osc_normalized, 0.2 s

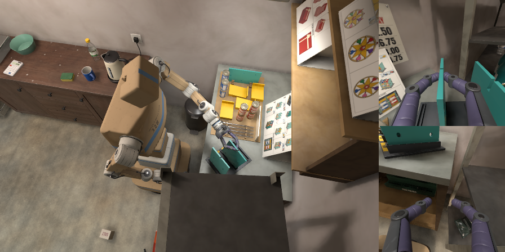R 334 -252 791, 85 11 -52, 17 -98 6, 40, tips 0 -29 146, 0 28 147. L 561 -72 1074, 73 -65 -21, -67 -74 -2, 1, tips 0 9 145, 0 -9 146. Base. Camera 403 -567 2306, -9 43 -90, 98 19 -1

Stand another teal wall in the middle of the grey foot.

[-0.001, 0.002, 0.001, 0.000, 0.000, 0.000, 0.37, 0.000, 0.000, 0.000, 0.000, 0.000, 0.000, -0.009, 0.013, -0.017, -0.023, -0.017, 0.000, 1.00, 0.000, 0.000, 0.000, 0.000, 0.000, 0.000, 0.000, 0.000, 0.000]
